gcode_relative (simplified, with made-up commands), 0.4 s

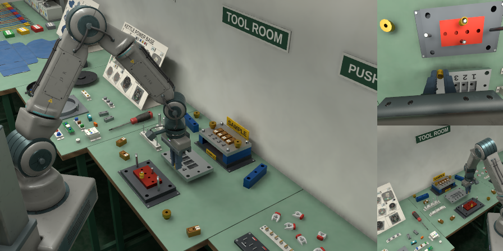R 302 -361 86, 0 -1 -100, 72 69 0, 14. Base. Camera -789 -605 943, 83 15 -53, 18 -98 0

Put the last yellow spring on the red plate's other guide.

G91 G1 X-1.4 Y72.4 Z2.6 A0.0 B0.0 C0.0 S9.9
